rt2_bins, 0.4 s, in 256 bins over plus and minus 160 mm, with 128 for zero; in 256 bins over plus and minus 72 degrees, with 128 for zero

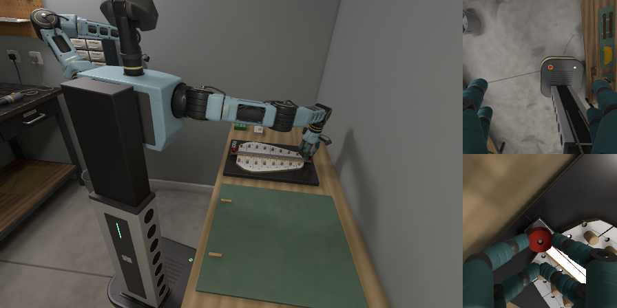R 451 -602 59, 2 8 -100, -87 49 2, 20, tips 18 -18 130, 19 19 131, -19 5 127, -19 -6 127. L 342 227 293, 0 0 -100, 0 -100 0, 112, tips 19 66 131, 19 -66 131, -19 -66 131, -19 66 131. Base. Camera -622 -590 678, 80 27 -54, 35 -93 5

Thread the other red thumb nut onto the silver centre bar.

0 132 117 128 128 128 40 244 128 128 128 128 128 128 128 128 128 128 128 128 128 128 128 128 128 128 0 128 128 128 128 128 128 128 128 128 128 128 128 128 128 128
